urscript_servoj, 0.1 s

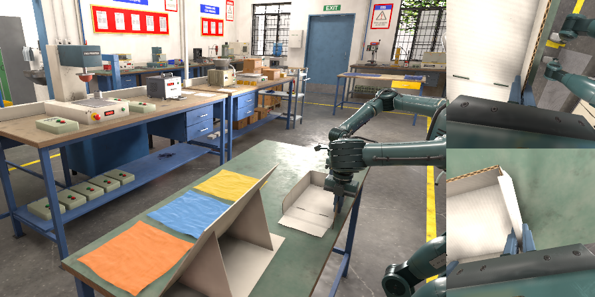R joints 93 32 -117 95 -90 64 -116, 462 -144 41, 0 0 -100, -1 -100 0, 9. L joints 84 25 -110 106 78 -70 -6, 387 64 29, 0 -1 -100, -100 1 0, 2. Torso joints 402. Base. Camera 214 1141 621, 50 -80 -33, -84 -54 1
servoj([1.6164, 0.5517, -2.0464, 1.6662, -1.5732, 1.1149, -2.0283]) # right
rq_move(235) # right
servoj([1.4732, 0.4347, -1.9180, 1.8480, 1.3658, -1.2170, -0.1132]) # left
rq_move(250) # left
set_torso([0.402])
set_base([0.000, 0.000, 0.0000])

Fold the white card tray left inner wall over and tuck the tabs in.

servoj([1.6035, 0.5462, -2.0499, 1.6547, -1.5797, 1.1058, -2.0304]) # right
rq_move(240) # right
servoj([1.4722, 0.4348, -1.9171, 1.8439, 1.3700, -1.2162, -0.1192]) # left
rq_move(254) # left
